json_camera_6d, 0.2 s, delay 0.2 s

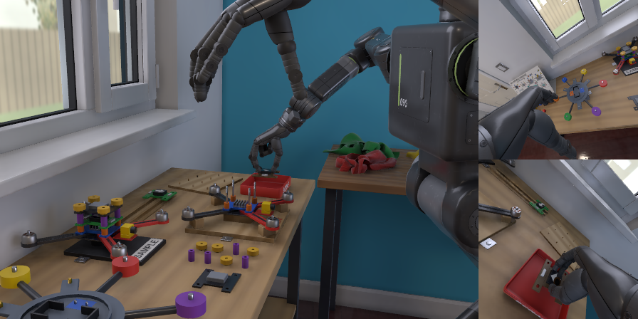R 79 26 1479, -2 97 23, -98 -7 21, 25, tips 15 26 124, 24 66 126, 7 67 125, -10 42 56, -22 41 51. L 14 -83 593, -2 97 23, 100 0 8, 96, tips 15 12 123, 21 -106 124, 4 -106 125, -13 -107 122, -28 -104 102. Camera 1194, 2 -97 -23
{"right": {"position": [0.079, 0.026, 1.479], "rotation": [-0.218, 0.223, -0.950, -0.976, -0.066, 0.208], "gripper": 0.025, "thumb": [0.015, 0.026, 0.124], "index": [0.024, 0.066, 0.126], "middle": [0.007, 0.067, 0.125], "ring": [-0.010, 0.042, 0.056], "little": [-0.022, 0.041, 0.051]}, "left": {"position": [0.014, -0.083, 0.593], "rotation": [-0.079, -0.232, 0.970, 0.997, -0.002, 0.080], "gripper": 0.096, "thumb": [0.015, 0.012, 0.123], "index": [0.021, -0.106, 0.124], "middle": [0.004, -0.106, 0.125], "ring": [-0.013, -0.107, 0.122], "little": [-0.028, -0.104, 0.102]}}

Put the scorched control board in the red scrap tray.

{"right": {"position": [0.079, 0.033, 1.482], "rotation": [-0.252, 0.220, -0.942, -0.968, -0.074, 0.241], "gripper": 0.010, "thumb": [0.017, 0.044, 0.119], "index": [0.022, 0.055, 0.123], "middle": [0.006, 0.059, 0.122], "ring": [-0.011, 0.042, 0.056], "little": [-0.022, 0.041, 0.051]}, "left": {"position": [0.014, -0.083, 0.593], "rotation": [-0.078, -0.234, 0.969, 0.997, -0.004, 0.080], "gripper": 0.096, "thumb": [0.015, 0.012, 0.123], "index": [0.021, -0.106, 0.124], "middle": [0.004, -0.106, 0.125], "ring": [-0.013, -0.107, 0.122], "little": [-0.028, -0.104, 0.102]}}
